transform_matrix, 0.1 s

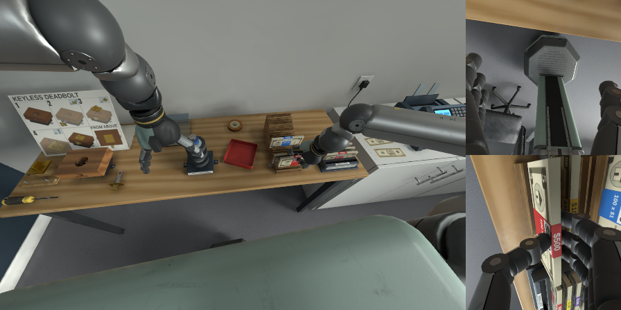R 441 -364 113, 32 -3 -95, 94 -6 32, 5, tips 0 0 141, 23 23 150, 0 23 149, -23 23 150. L 397 108 312, 0 0 -100, 0 -100 0, 126, tips 0 76 145, 23 -74 147, 0 -74 147, -23 -74 147. Base. Camera 126 -14 678, 57 -10 -82, -18 -98 0
right matrix: 0.072 0.944 0.321 0.441 0.997 -0.064 -0.033 -0.364 -0.011 0.323 -0.946 0.113; gripper: 0.005; thumb: 0.000 0.000 0.141; index: 0.023 0.023 0.150; middle: 0.000 0.023 0.149; ring: -0.023 0.023 0.150
left matrix: 1.000 0.001 -0.003 0.397 0.001 -1.000 0.001 0.108 -0.003 -0.001 -1.000 0.312; gripper: 0.126; thumb: 0.000 0.076 0.145; index: 0.023 -0.074 0.147; middle: 0.000 -0.074 0.147; ring: -0.023 -0.074 0.147
base: 0.000 0.000 0.000

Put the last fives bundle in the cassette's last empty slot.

right matrix: 0.072 0.942 0.328 0.437 0.997 -0.064 -0.034 -0.408 -0.011 0.330 -0.944 0.134; gripper: 0.000; thumb: 0.000 0.006 0.138; index: 0.023 0.018 0.149; middle: 0.000 0.018 0.148; ring: -0.023 0.018 0.149
left matrix: 1.000 0.001 -0.002 0.396 0.001 -1.000 0.003 0.107 -0.002 -0.003 -1.000 0.313
